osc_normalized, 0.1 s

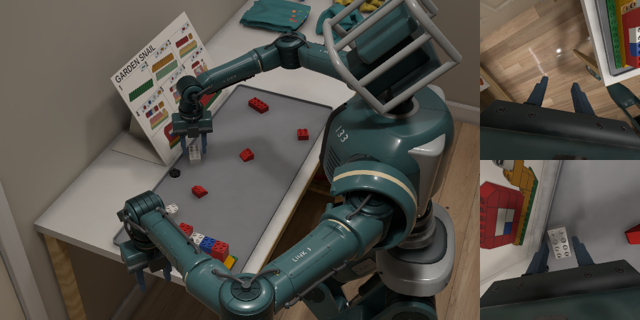R 552 -238 34, -1 0 -100, -93 -36 1, 46. L 459 316 141, 0 0 -100, -74 -67 0, 46. Base. Camera 73 1073 1188, 19 -73 -65, -97 -25 -1

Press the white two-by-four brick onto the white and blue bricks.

[0.000, 0.000, 0.000, 0.000, 0.000, 0.000, 0.17, 0.000, 0.000, 0.000, 0.000, 0.000, 0.000, 0.17, 0.000, 0.000, 0.000]
